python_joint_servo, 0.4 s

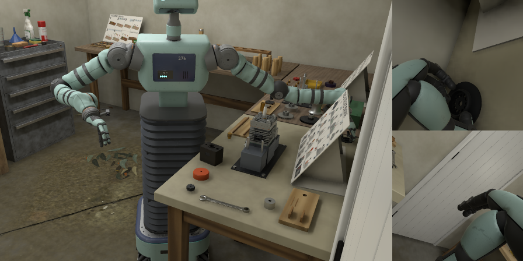R joints 2 62 -7 128 47 -37 33, 461 -266 115, 45 21 -87, 79 36 50, 81, tips 13 -10 103, 18 89 104, 3 89 105. L joints 7 55 70 40 75 -88 -37, 233 797 2, 0 0 -100, -96 -29 0, 24, tips 13 -14 90, 13 -65 91, 5 -36 62. Torso joints 234. Base. Camera 1646 -62 694, -91 10 -41, 10 99 3
right.servo_j([0.033, 1.082, -0.131, 2.237, 0.826, -0.649, 0.581])
right.gripper.move(0.081)
right.move_thumb(0.013, -0.010, 0.103)
right.move_index(0.018, 0.089, 0.104)
right.move_middle(0.003, 0.089, 0.105)
left.servo_j([0.123, 0.956, 1.219, 0.697, 1.315, -1.528, -0.641])
left.gripper.move(0.024)
left.move_thumb(0.013, -0.014, 0.090)
left.move_index(0.013, -0.065, 0.091)
left.move_middle(0.005, -0.036, 0.062)
torso.move(0.234)
base.move(0.000, 0.000, 0.000)

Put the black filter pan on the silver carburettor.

right.move_thumb(0.013, -0.011, 0.103)
right.move_index(0.017, 0.090, 0.104)
left.servo_j([0.119, 0.949, 1.217, 0.712, 1.312, -1.528, -0.625])
left.gripper.move(0.017)
left.move_thumb(0.014, -0.018, 0.090)
left.move_index(0.015, -0.058, 0.091)
